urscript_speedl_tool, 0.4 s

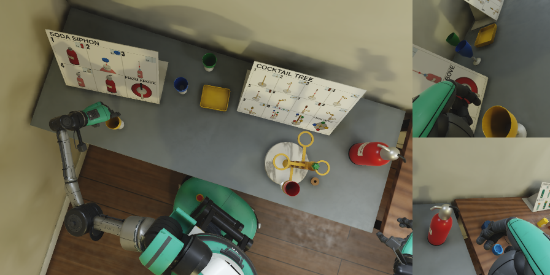R 555 962 -215, -8 98 16, 89 -1 46, 58, tips 15 11 124, 24 83 125, 6 84 125, -10 40 66, -21 39 59. L -380 1273 146, 0 100 0, -89 0 -46, 52, tips 15 -1 125, 15 -92 126, 7 -43 74, -10 -40 66, -21 -39 60. Base. Camera 1414, 1 100 6, 100 -1 0

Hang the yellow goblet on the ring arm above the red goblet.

speedl(in_tool([0.000, 0.000, 0.000, 0.00, 0.00, 0.00]), a=5) # right
rq_move(101) # right
set_thumb([0.000, 0.000, 0.000]) # right
set_index([0.000, 0.000, 0.000]) # right
set_middle([0.000, 0.000, 0.000]) # right
set_ring([0.000, 0.000, 0.000]) # right
set_little([0.000, 0.000, 0.000]) # right
speedl(in_tool([0.022, -0.009, 0.074, -0.01, 0.02, -0.02]), a=5) # left
rq_move(135) # left
set_thumb([0.000, -0.011, 0.000]) # left
set_index([0.000, 0.011, 0.000]) # left
set_middle([0.000, 0.000, 0.000]) # left
set_ring([0.000, 0.000, 0.000]) # left
set_little([0.000, 0.000, 0.000]) # left
set_base([0.000, 0.000, 0.000])
